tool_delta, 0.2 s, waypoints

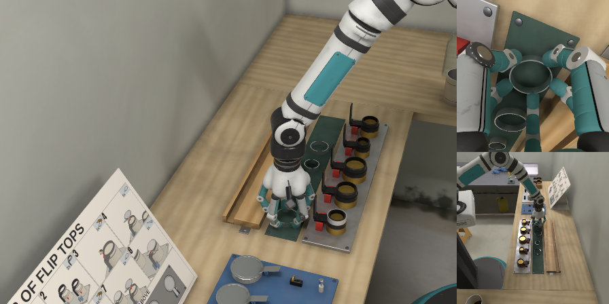R 93 1015 1110, -1 100 1, -59 -1 81, 48, tips 0 -34 147, 30 -10 147, 18 24 146, -19 26 147, -33 -11 147. Camera 1834, -2 60 80, 100 4 0

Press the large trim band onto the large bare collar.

R499500470501499500483t500511496i487504494m493491496r507490494l515505494
